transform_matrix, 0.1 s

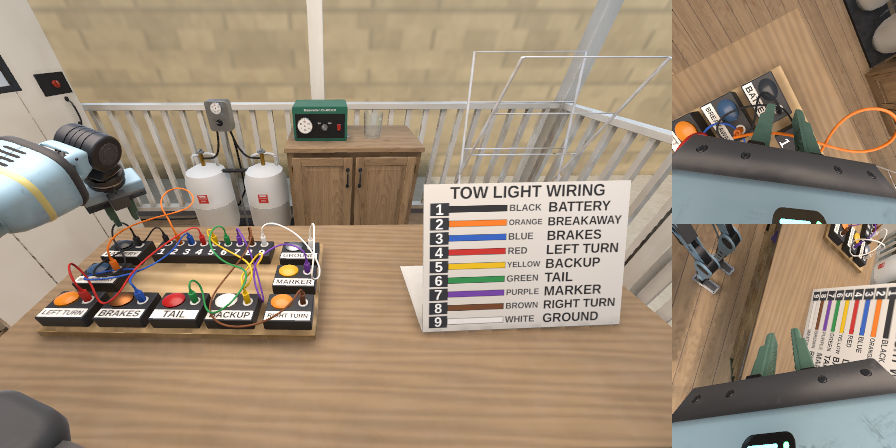R 420 -347 1112, 10 58 -81, 57 63 52, 21. L 543 675 999, 17 34 -93, 92 -40 2, 26. Base. Head 17 35. Camera 182 26 1363, 78 24 -58, 30 -96 0
right matrix: -0.812 0.575 0.100 0.420 0.517 0.630 0.580 -0.347 0.270 0.523 -0.809 1.112; gripper: 0.021
left matrix: 0.361 0.918 0.167 0.543 0.853 -0.397 0.339 0.675 0.377 0.020 -0.926 0.999; gripper: 0.026
base: 0.000 0.000 0.000
head: 0.300 0.620

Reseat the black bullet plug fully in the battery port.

right matrix: -0.812 0.575 0.099 0.421 0.517 0.630 0.580 -0.347 0.271 0.522 -0.809 1.112
left matrix: 0.362 0.917 0.166 0.541 0.853 -0.397 0.338 0.675 0.376 0.019 -0.926 0.971
